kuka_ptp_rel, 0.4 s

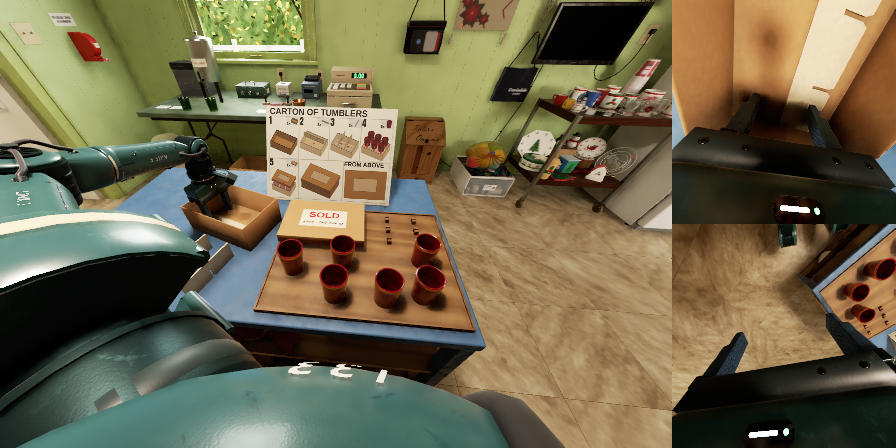R joints 121 48 -79 105 -58 115 -114, 360 -209 357, 0 0 -100, 0 100 0, 110. L joints 82 89 -98 69 -84 75 -99, 337 660 19, 0 0 -100, -98 -20 0, 64. Torso joints 336. Base. Head 35 42. Camera 98 47 470, 61 42 -67, 57 -82 0

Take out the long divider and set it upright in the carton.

R: PTP_REL {A1 0.01, A2 0.04, A3 0.01, A4 0.05, A5 0.02, A6 0.00, A7 0.02}
L: PTP_REL {A1 0.12, A2 2.18, A3 0.64, A4 2.67, A5 -0.70, A6 0.55, A7 0.59}
